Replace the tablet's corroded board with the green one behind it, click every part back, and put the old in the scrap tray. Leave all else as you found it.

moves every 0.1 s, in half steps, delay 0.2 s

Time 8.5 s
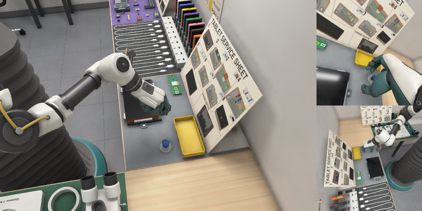C550 R494670381500600500598500483040t515520624i524574625m506575625r490540566l478539560e414615327

R526534443t499500500i500499500m500499500
R519524461t500505499i500497499m500497499
R513516474t500499500i500501500m501500500
R506506487i500501500
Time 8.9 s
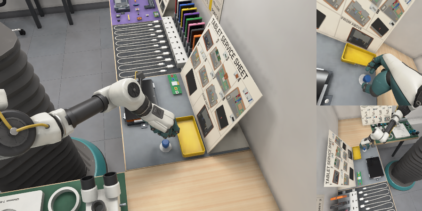C550 R501680367500600500598500483033t515523624i524570625m506571625r490540566l478539560e417608320

hold
hold
hold
hold
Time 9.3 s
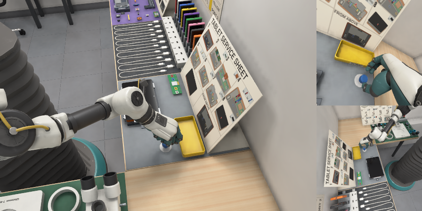C550 R503682363500600500598500483034t515522624i524571625m507571625r490540566l478539560e418607319

R499498504500498500500
hold
R500498503
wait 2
R499516501
R499534499
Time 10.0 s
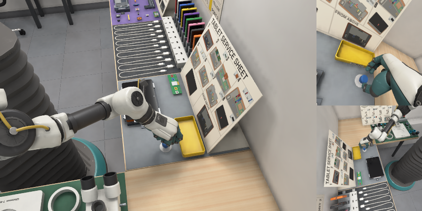C550 R503682363500600500599500483034t515522624i524571625m507571625r490540566l478539560e418607320

R496544499
R497536500
R499522501
R499506501
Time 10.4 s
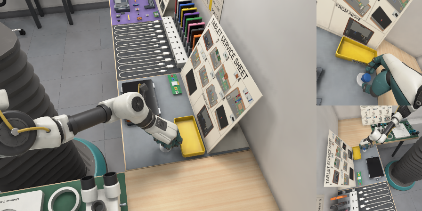C550 R503688362500600500599500483034t515522624i524571625m507571625r490540566l478539560e416612323

hold
Rt500504500i500496500m500496500
hold
Rm500496500
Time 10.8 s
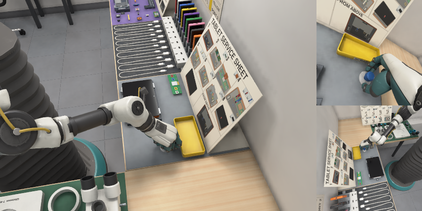C550 R503691362500600500599500483034t515522624i524571625m507571625r490540566l478539560e414614325

Rt500503500i500496500m500496500
Ri500496500m500496500
Rt500503500m500496500
Rt500503500i500496500m500496500
